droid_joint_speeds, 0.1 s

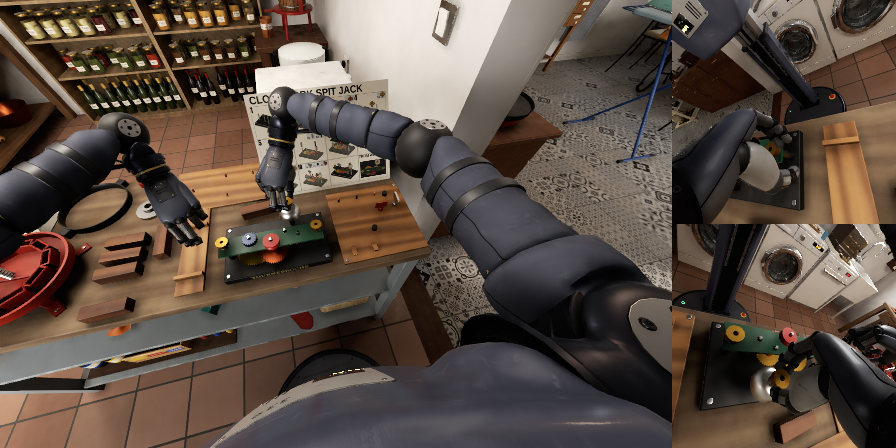R joints 81 9 -84 53 117 -96 -102, 538 -11 942, 0 1 -100, -83 55 1, 21, tips 16 28 124, 24 64 125, 6 65 125, -10 40 63, -20 39 57. L joints 79 38 -81 75 114 -108 -117, 495 218 952, 0 -1 -100, 93 37 -1, 34, tips 15 -22 124, 23 -71 126, 6 -71 125, -10 -40 66, -22 -40 59. Torso joints 702. Base. Camera 121 -21 1403, 55 -16 -82, -28 -96 0

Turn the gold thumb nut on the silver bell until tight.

[-0.12, 0.70, 0.08, 1.06, -0.15, 1.28, 2.00, 0.93, 0.000, 0.000, 0.000, 0.000, 0.000, 0.000, 0.000, -0.009, -0.002, 0.000, 0.000, 0.000, 0.000, 0.000, 0.000, 0.00, -0.01, 0.00, -0.03, -0.01, 0.00, -0.01, 0.65, 0.000, 0.000, 0.000, 0.000, 0.000, 0.000, 0.000, 0.000, 0.000, 0.000, 0.000, 0.000, 0.000, 0.000, 0.000, 0.002, 0.000, 0.000, 0.00]
